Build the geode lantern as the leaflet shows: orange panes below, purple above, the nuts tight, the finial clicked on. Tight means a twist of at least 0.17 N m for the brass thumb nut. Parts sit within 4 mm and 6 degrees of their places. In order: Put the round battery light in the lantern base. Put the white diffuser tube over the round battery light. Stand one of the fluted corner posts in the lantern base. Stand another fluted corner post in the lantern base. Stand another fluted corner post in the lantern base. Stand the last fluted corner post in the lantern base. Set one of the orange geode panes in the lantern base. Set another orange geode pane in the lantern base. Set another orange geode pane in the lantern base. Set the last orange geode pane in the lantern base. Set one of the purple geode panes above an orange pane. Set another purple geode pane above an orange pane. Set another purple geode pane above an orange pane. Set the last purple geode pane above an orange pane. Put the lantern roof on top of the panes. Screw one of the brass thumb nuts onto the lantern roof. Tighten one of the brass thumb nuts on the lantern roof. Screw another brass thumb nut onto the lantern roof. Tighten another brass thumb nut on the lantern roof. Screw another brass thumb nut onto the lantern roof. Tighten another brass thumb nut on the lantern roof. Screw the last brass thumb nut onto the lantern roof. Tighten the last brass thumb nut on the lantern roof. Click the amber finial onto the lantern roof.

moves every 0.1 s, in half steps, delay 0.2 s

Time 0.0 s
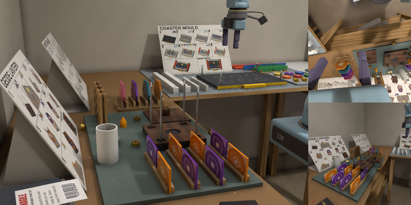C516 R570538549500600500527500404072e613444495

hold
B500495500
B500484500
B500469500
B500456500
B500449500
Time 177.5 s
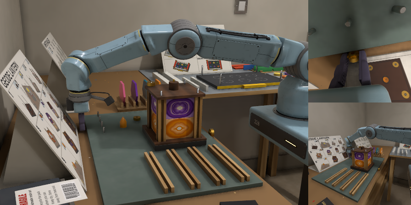C516 R441597504499600500526501403022e520526504

hold
R500482500
R500462500
R500444500
R500434500500498500500
R508430494500490500500
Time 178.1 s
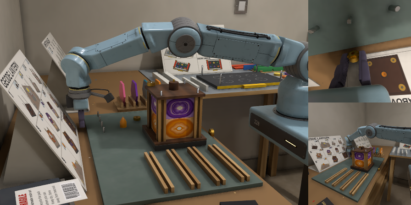C516 R441592504499600500526501403022e521522504

R518434486500478500500
R534464473500454498500
R549496461500434498500e532432468
R559516453500424500500
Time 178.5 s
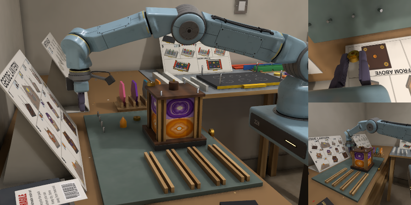C516 R444578502499600500538501408022e525510502

R561518451500420500500
R561516453500420500500
R563518451500418500500
R563518449500418500500
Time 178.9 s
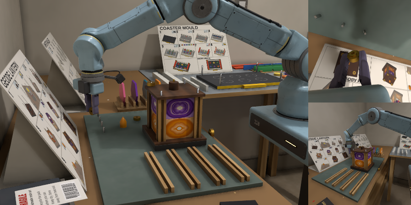C516 R456581492500600500583500444022e532496497

R561516453500422500500
R553516459500430500500
R543516467500444500500
R526528480500466498500
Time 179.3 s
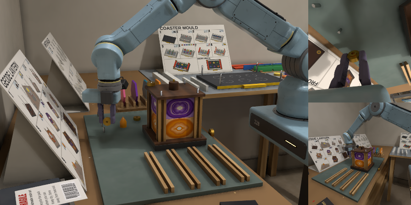C516 R470585481499600500600501502022e537488496

R512536492500486498500
R502526498500496500500
hold
hold
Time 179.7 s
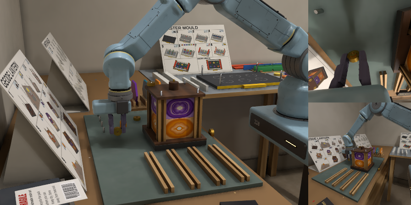C516 R475591478500600501597500524022e536490496

hold
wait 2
R500502500
R500508500
R500512500
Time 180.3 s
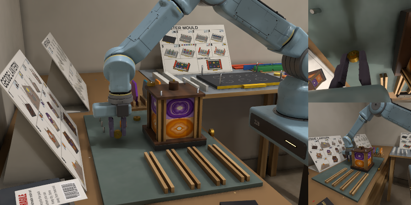C516 R475591478499600501597501524022e536490496

R500510500
R500510500
R500512500
R500510500
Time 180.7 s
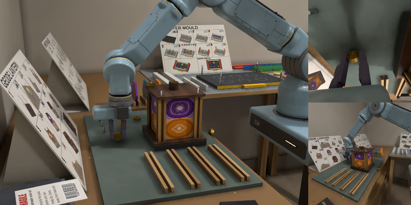C516 R475593478499600501597501524022e535491495

R500500500
hold
hold
hold
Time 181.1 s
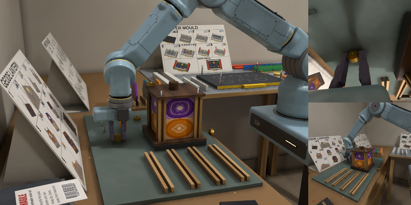C516 R475594478499600501597501524022e535491495

hold
hold
R500500500500500500515
R500500500500500500514
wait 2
